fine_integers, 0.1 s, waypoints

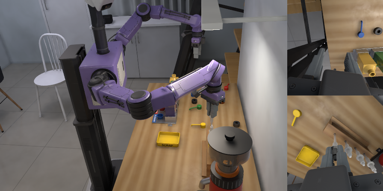R 560 -292 204, 0 0 -100, 62 -79 0, 12. L 570 319 233, 0 0 -100, -39 -92 0, 46. Base. Camera 370 -1279 905, -9 86 -51, 99 5 -10
55952,-29236,20372,-29679,-10208,30,1199,57006,31933,23278,30764,-6323,-14,4601,0,0,0

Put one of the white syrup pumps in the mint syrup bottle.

54857,-27286,25372,-29664,-10244,57,913,57106,31923,23302,30848,-6164,72,4601,17,0,-1
